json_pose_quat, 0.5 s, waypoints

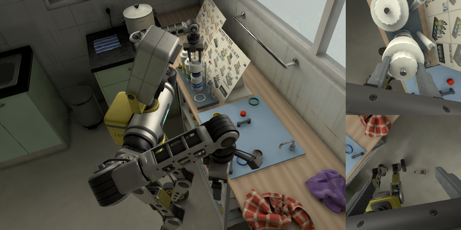R 368 -269 479, 0 0 -100, 0 -100 0, 110. L 103 569 252, 1 0 -100, 100 2 1, 46. Base. Camera 412 -639 1158, -26 63 -74, 96 26 -12
{"right": {"position": [0.368, -0.269, 0.479], "rotation": [0.000, 1.000, -0.001, 0.000], "gripper": 0.110}, "left": {"position": [0.103, 0.569, 0.252], "rotation": [0.003, 0.699, 0.716, 0.002], "gripper": 0.046}, "base": [0.000, 0.000, 0.000]}

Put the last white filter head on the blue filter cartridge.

{"right": {"position": [0.368, -0.270, 0.479]}, "left": {"position": [0.103, 0.570, 0.235], "gripper": 0.041}}
